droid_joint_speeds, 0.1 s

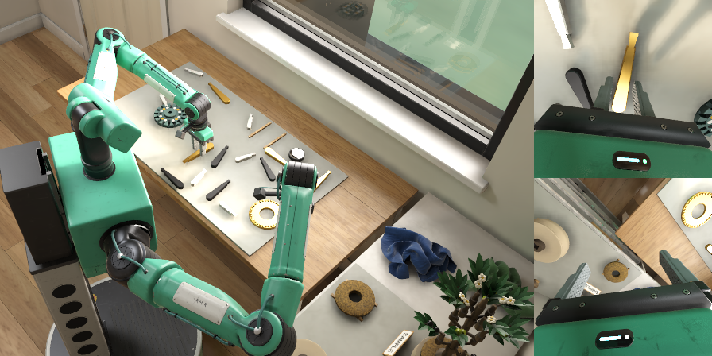R joints 116 58 -87 114 -67 106 -108, 478 -281 1111, 1 0 -100, 22 98 1, 110. L joints 98 74 -114 129 81 -76 77, 421 344 817, 1 0 -100, -36 93 0, 31. Torso joints 547. Base. Camera 13 -1039 2317, 29 59 -75, 92 -38 6

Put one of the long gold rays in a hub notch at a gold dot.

[0.00, 0.00, 0.00, 0.00, 0.00, 0.00, 0.00, 0.00, -0.08, -0.02, -0.03, -0.03, -0.08, 0.07, 0.01, 0.72, 0.000, 0.000, 0.000, 0.00]
